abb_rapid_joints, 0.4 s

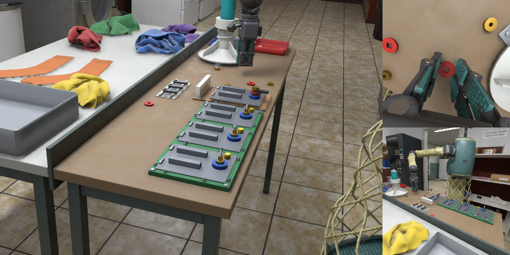R joints 107 108 46 123 -110 -70 30, 377 -599 56, 0 0 -100, -16 -99 0, 26. Torso joints 781. Camera 1073 864 515, -29 -86 -42, -95 30 5
MoveAbsJ [106.8,107.9,45.9,122.9,-110.4,-69.9,29.6], vmax, fine, tool0;
g_MoveTo 25.9;
Set_torso [781.1];

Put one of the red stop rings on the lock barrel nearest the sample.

MoveAbsJ [108.7,101.8,46.6,128.7,-108.8,-73.6,45.6], vmax, fine, tool0;
g_MoveTo 1.3;
